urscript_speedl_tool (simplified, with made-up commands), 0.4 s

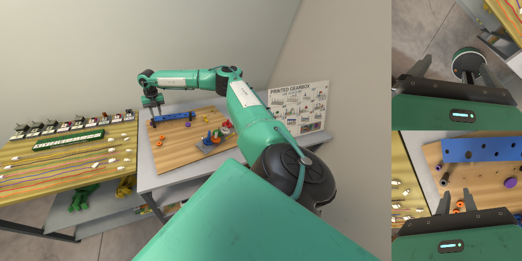R -225 462 606, 0 100 -1, 93 0 37, 30. L -552 312 38, 0 100 0, 70 0 72, 110. Base. Head -46 44. Camera 578, 0 70 72, 100 0 0

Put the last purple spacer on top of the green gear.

right: speedl(in_tool([0.087, -0.104, 0.033, -0.01, -0.01, 0.12]), a=5)
right: rq_move(187)
left: speedl(in_tool([0.000, -0.002, 0.001, 0.00, 0.00, 0.00]), a=5)
left: rq_move(0)
set_base([0.000, 0.000, 0.000])
set_head([0.00, 0.00])
